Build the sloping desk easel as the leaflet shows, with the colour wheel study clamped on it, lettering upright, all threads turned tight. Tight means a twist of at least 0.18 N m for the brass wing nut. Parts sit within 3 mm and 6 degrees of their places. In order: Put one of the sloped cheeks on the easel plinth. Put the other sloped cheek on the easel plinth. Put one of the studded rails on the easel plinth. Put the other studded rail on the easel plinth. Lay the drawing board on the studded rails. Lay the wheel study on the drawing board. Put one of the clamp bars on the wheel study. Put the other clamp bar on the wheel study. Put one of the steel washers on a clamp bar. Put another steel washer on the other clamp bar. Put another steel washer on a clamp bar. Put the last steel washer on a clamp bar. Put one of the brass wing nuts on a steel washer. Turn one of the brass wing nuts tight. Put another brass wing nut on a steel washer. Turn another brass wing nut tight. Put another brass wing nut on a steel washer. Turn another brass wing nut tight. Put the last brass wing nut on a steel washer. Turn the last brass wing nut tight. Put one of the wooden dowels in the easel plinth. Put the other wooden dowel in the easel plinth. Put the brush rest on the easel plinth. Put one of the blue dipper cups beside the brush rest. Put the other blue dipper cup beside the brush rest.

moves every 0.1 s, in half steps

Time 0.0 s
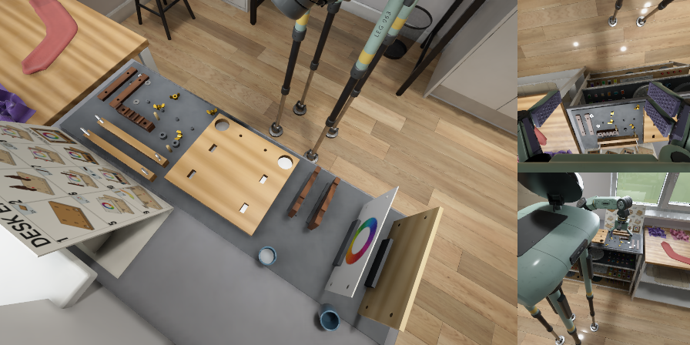C567 R476580422500600500576500435120e518547347

hold
R500506500
R500518500e500518500
R500530500e500532500
R500532500e501534502
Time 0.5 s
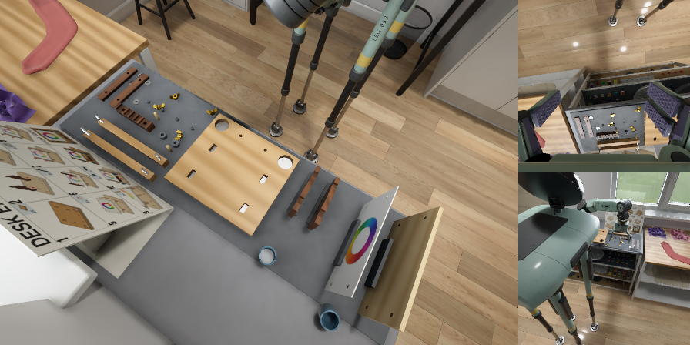C567 R476584422500600500576500435120e518551347

R500520500e501520502
hold
hold
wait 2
B501500501
B509502506
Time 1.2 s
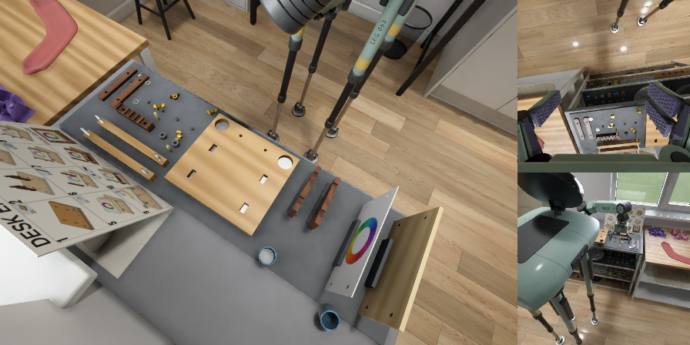C567 R476586421500600500576500435120e518553347

B524505515
B540508525
B549509531
B550510531
B542508527
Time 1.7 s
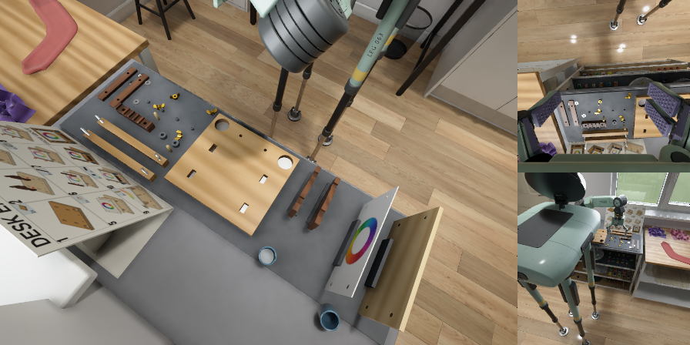C567 R470586394500600500581500442120e519553324

B528506518
hold
hold
hold
hold
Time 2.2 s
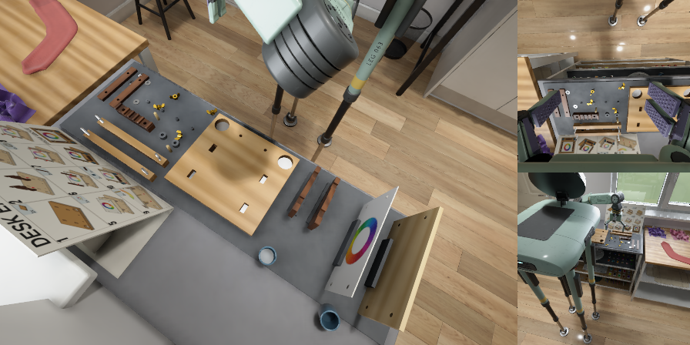C567 R469586385500600500583500444120e520553315

hold
hold
hold
R513504483500490500460
R529510461500476500460
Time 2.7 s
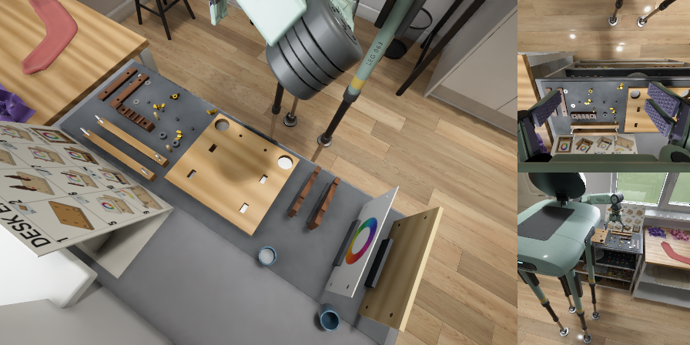C567 R471587382500600500586500448118e521554315

R549516437500458500460
R558520422500442500460
R565522411500424500460
R572524405499410498460
R572524406499404498460
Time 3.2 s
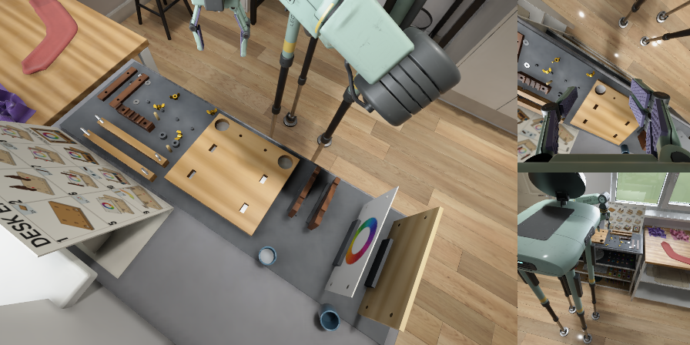C567 R487592360500600500600500509076e552558309

R568524412499402498460
R563522416499402498462
R563520416499400498500e625492547
R560518421497404499500
R560520421497402499500
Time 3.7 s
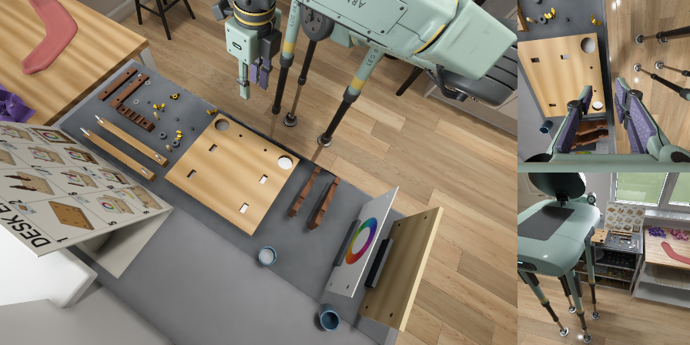C567 R504598339500600500555500584033e587558318

R558520422498402501500
R559520419500402500500
R561520418500402500500
R566522413497402499500
R569524410497402499500
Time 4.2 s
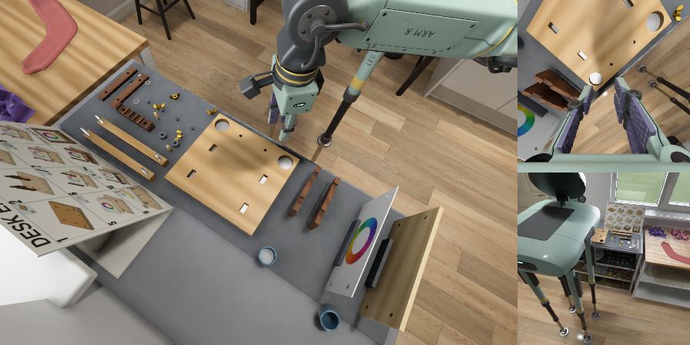C567 R520604317500600500469500595034e606557333

R570524407497406499500
R568524408497416499500
R565526411497426499500
R546534436498448501500
R527544461498466501500e515540493
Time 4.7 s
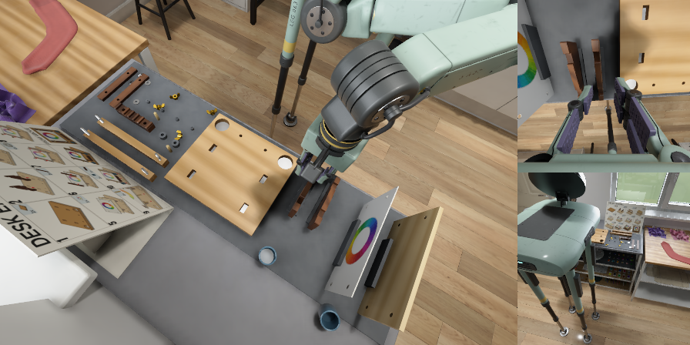C567 R536611296500600500417500556034e613556342

R511546484e509548484
R501540496499496498500e504532488
R498522501
hold
hold
hold
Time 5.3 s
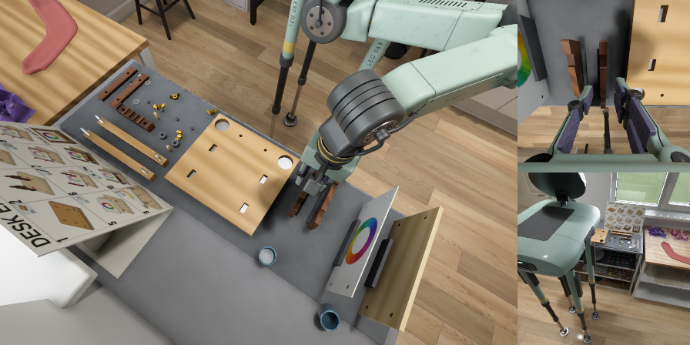C567 R537618295501600500415501553033e615563339

hold
R500518500
R502538499499502503500
R502550499
R500548500
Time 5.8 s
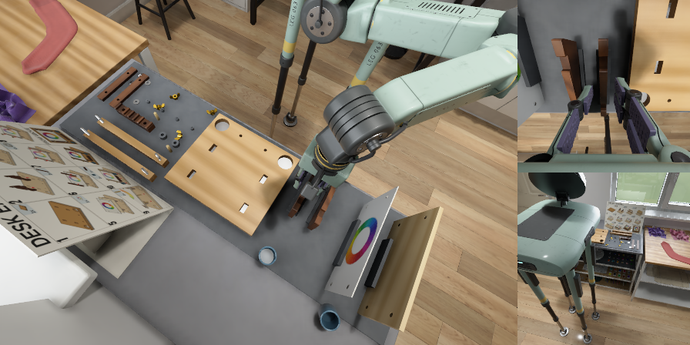C567 R537626295500600500416500554033e616566339

R500544500
R499538498
R500522500
hold
R500500500
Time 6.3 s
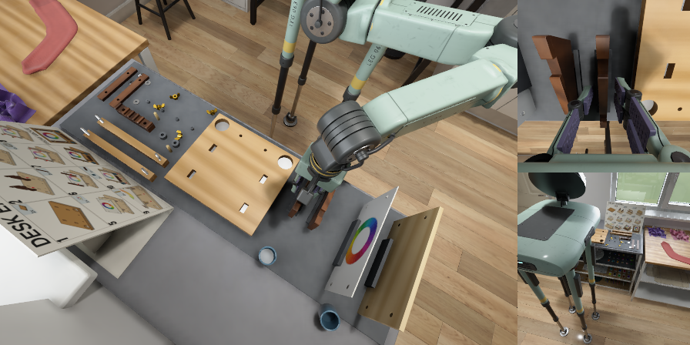C567 R537632295500600499416500554033e616569338

hold
R500500500500500500466
hold
hold
hold
hold
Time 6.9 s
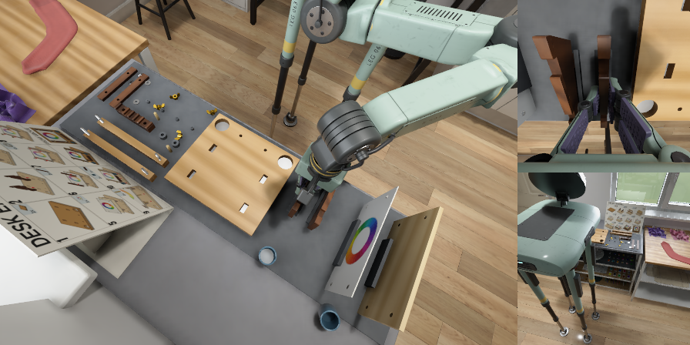C567 R537632295500600499415500553012e616569338

hold
hold
hold
R500496500
R500482500
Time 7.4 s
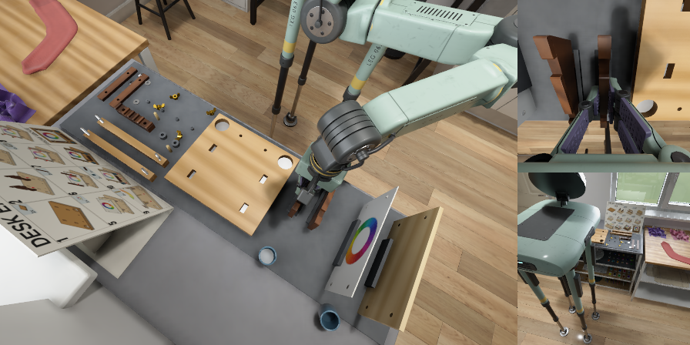C567 R537632295500600499415500553011e616569339

R496464501
R480454504
R458456512
R423470521
R394482531
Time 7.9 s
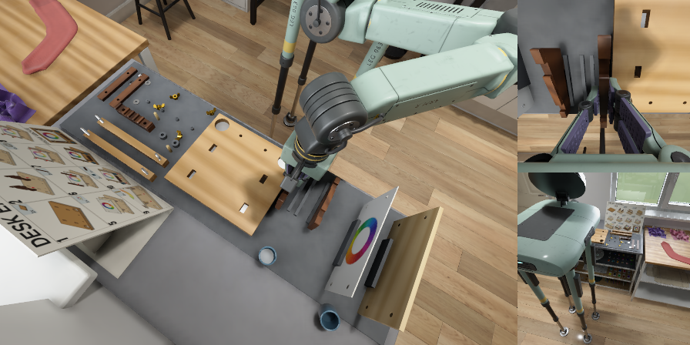C567 R525622298500600499416500553011e611563334

R381488535502500499500
R377488537
R375490537e400492434
R377490537e398518433
R379490536e393514443
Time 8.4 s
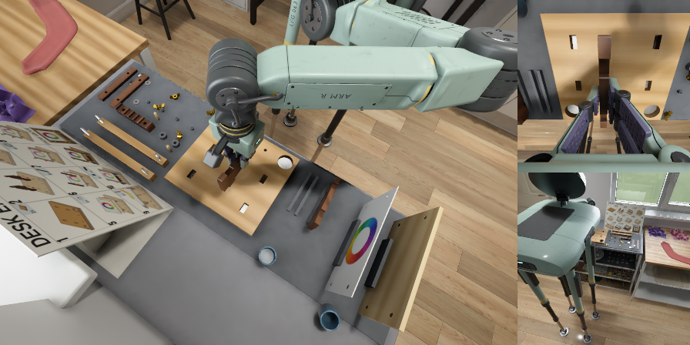C567 R493619308500600500415500553011e586560317

R381490535e387496458
R393496533
R410508528
R444524516
R478532505
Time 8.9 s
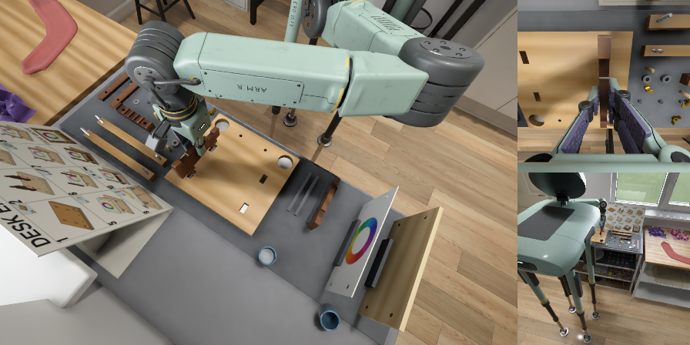C567 R471622314501600500415500553011e561559309

R498524501
hold
hold
hold
R499512498
R499522498498498501500
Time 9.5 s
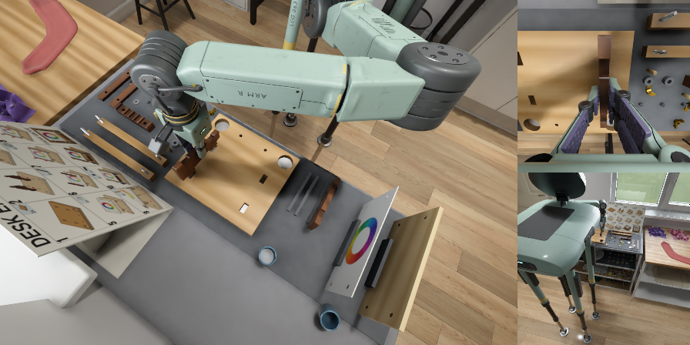C567 R471624314500600500415500553011e561561309

R500526500
R500520500
R500518500
R500514500
hold
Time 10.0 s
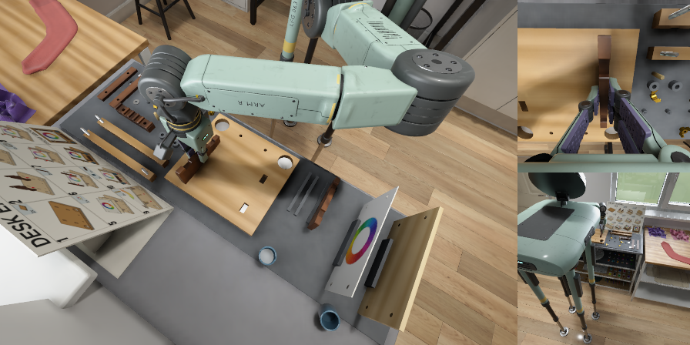C567 R471630314500600499415500553011e561563308

hold
R500504500500500500523
hold
hold
hold
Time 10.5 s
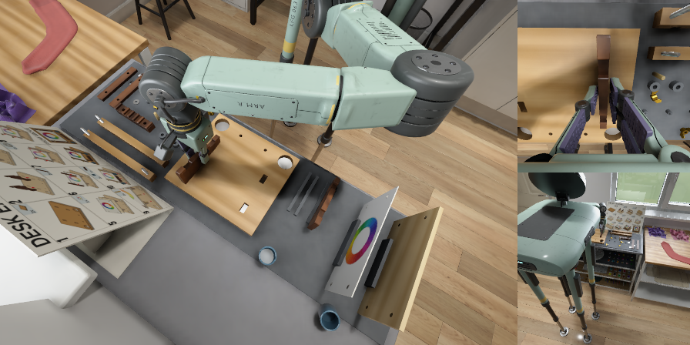C567 R471630314500600500415500553022e561563308

hold
hold
hold
hold
R502480499
R502460499
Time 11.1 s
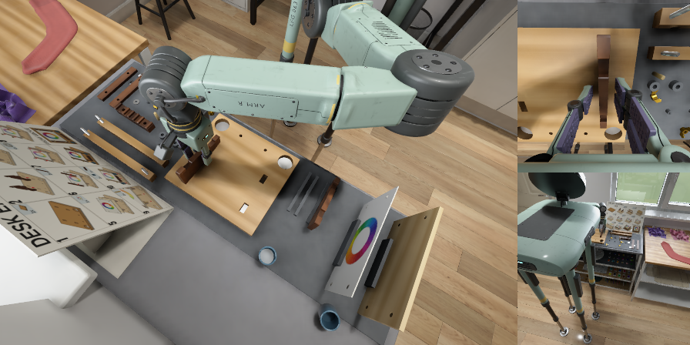C567 R471629314500600500415500553034e561563308

R502450499
R509450497
R541458484
R577470472
R606480465
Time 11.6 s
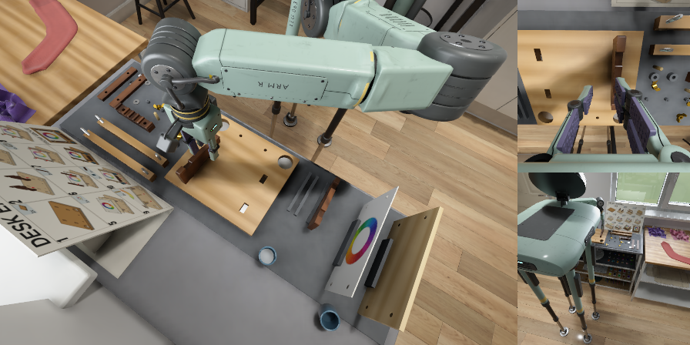C567 R479617311499600499415500553034e570558312

R615484460e610516533
R619488458
R619488458
R621488458
R619486458501502497500
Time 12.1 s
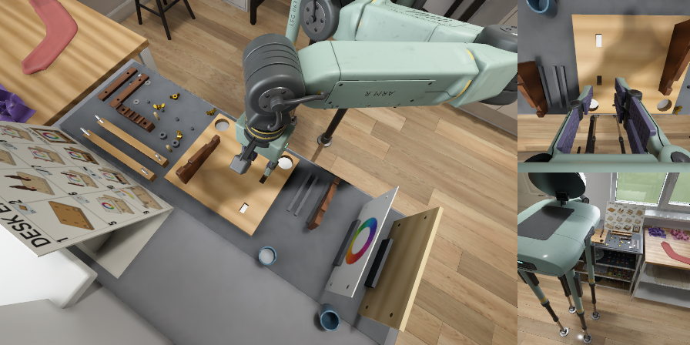C567 R510614301499600499415499553034e598562323

R621488458
R623488457
R619488458
R611490461
R583510472
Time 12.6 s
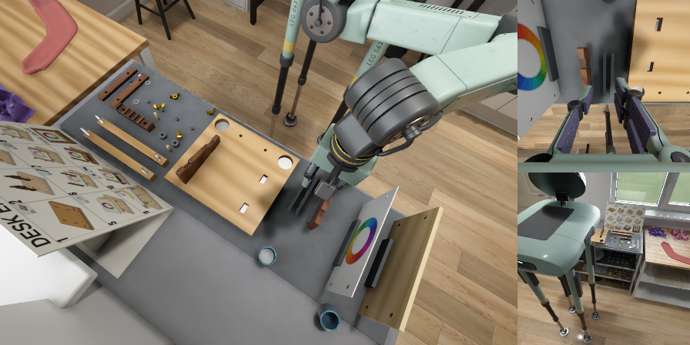C567 R541610290499600500415499553034e616567339

R555530482e521508527
R524540490e510492518
R507538496e503490509
R500522500
hold
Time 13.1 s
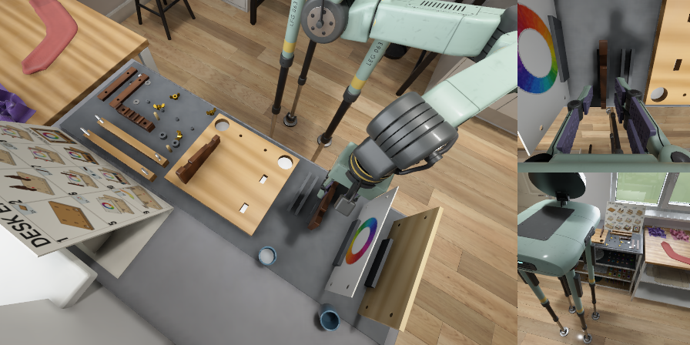C567 R548618288500600500416500553034e619567343

R500500500
hold
R500504500
R500518500
R500534500
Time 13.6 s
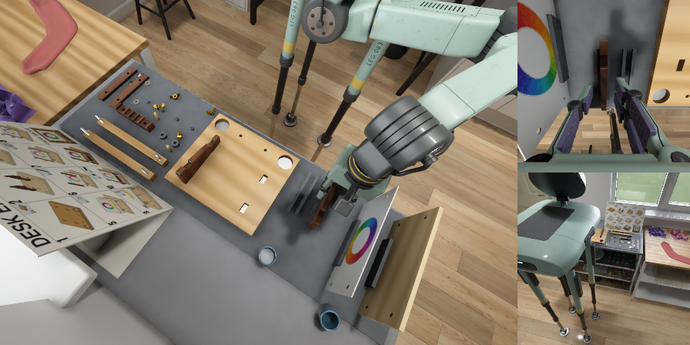C567 R549621288500600500415500553034e619568343

R500546500
R500550500
R500546500
R500536500
R500520500
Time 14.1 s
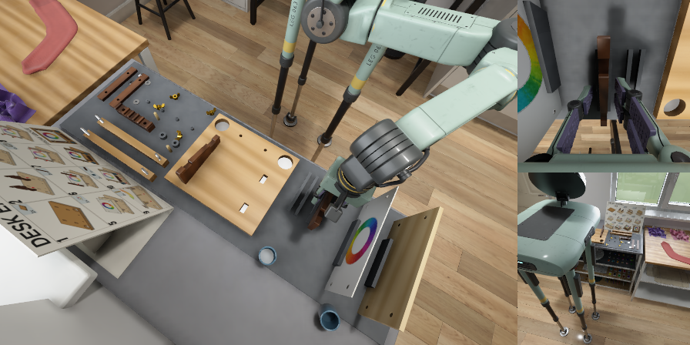C567 R549632288500600500415500553034e620573342

hold
hold
hold
R500498500500500500466
hold
R500500500
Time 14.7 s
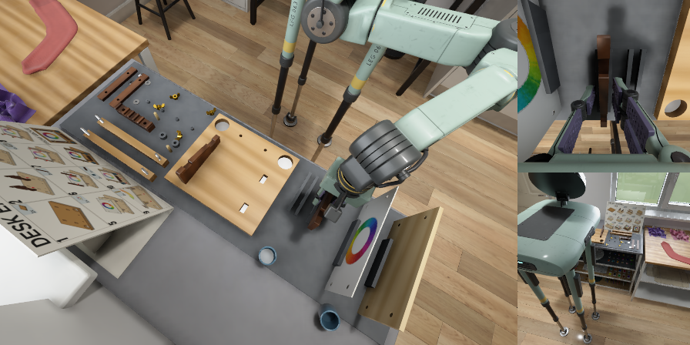C567 R549632288500600500415500553023e621574342

hold
hold
hold
hold
hold
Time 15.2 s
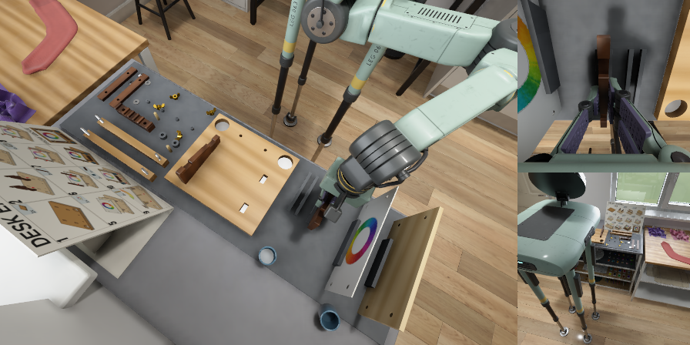C567 R549632288500600500415500553011e621574342

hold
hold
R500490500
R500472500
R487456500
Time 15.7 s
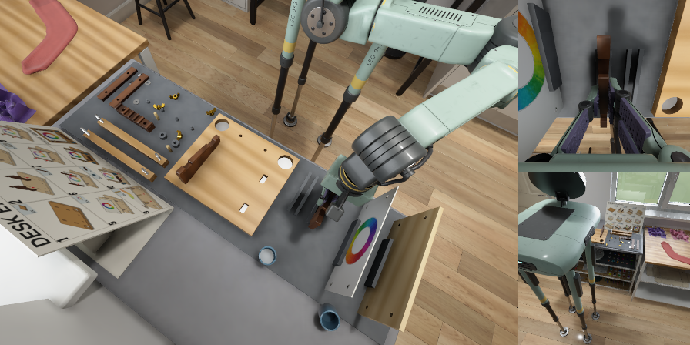C567 R548629288500600500415500553011e620572343

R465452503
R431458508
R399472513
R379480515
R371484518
